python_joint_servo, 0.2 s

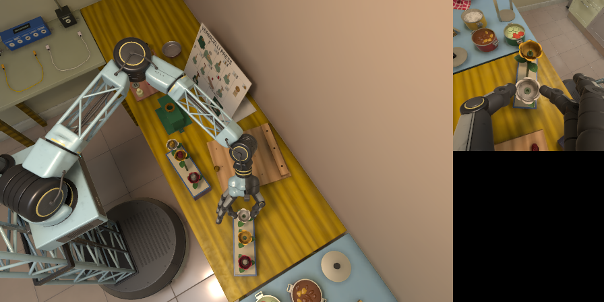R joints -34 83 -70 105 47 49 159, 597 -298 227, -32 -56 -77, -89 46 4, 45, tips 0 -36 175, 30 95 177, 0 32 178, -30 95 177. Torso joints 717. Base. Camera 468 -498 1401, 16 36 -92, 87 -49 -4
arm.servo_j([-0.594, 1.446, -1.221, 1.838, 0.825, 0.850, 2.778])
arm.gripper.move(0.045)
arm.move_thumb(0.000, -0.036, 0.175)
arm.move_index(0.030, 0.095, 0.177)
arm.move_middle(0.000, 0.032, 0.178)
arm.move_ring(-0.030, 0.095, 0.177)
torso.move(0.717)
base.move(0.000, 0.000, 0.000)

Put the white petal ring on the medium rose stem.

arm.servo_j([-0.591, 1.451, -1.215, 1.836, 0.829, 0.844, 2.778])
arm.gripper.move(0.030)
arm.move_thumb(0.000, -0.028, 0.174)
arm.move_middle(0.000, 0.020, 0.175)
